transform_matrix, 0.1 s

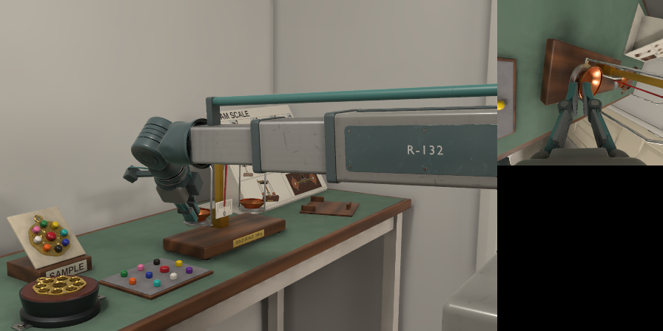R 779 -138 92, 24 -66 -71, 22 -68 70, 6. Base. Camera -23 765 385, 58 -80 -16, -81 -59 0
matrix: 0.944 0.221 0.245 0.779 0.329 -0.678 -0.658 -0.138 0.021 0.701 -0.712 0.092; gripper: 0.006
base: 0.000 0.000 0.000

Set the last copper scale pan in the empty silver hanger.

matrix: 0.944 0.220 0.245 0.778 0.329 -0.676 -0.659 -0.141 0.020 0.703 -0.711 0.084; gripper: 0.000
